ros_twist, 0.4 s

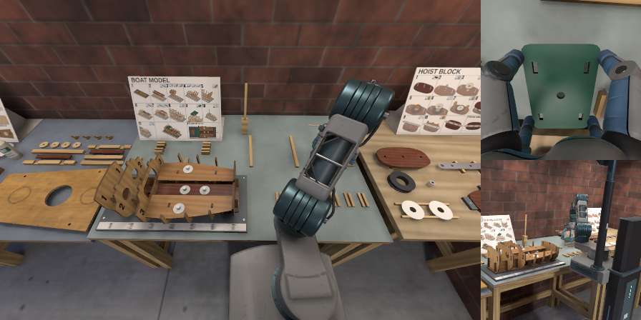R 570 -246 32, 0 0 -100, 73 -68 0, 153, tips 0 -86 158, 86 0 158, 0 86 158, -86 0 159. Base. Head 0 52. Camera 16 163 665, 62 0 -78, 0 -100 0

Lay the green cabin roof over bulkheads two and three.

twist: {linear: {x: -0.003, y: 0.188, z: 0.101}, angular: {x: 0.01, y: 0.02, z: 0.33}}
gripper: {position: 0.138}
thumb: {thumb_x: 0.000, thumb_y: 0.000, thumb_z: 0.000}
index: {index_x: 0.000, index_y: 0.000, index_z: 0.000}
middle: {middle_x: 0.000, middle_y: 0.000, middle_z: 0.000}
ring: {ring_x: 0.000, ring_y: 0.000, ring_z: 0.000}
cmd_vel: {linear: {x: 0.000, y: 0.000}, angular: {z: 0.000}}
head: {pan: 0.00, tilt: 0.00}
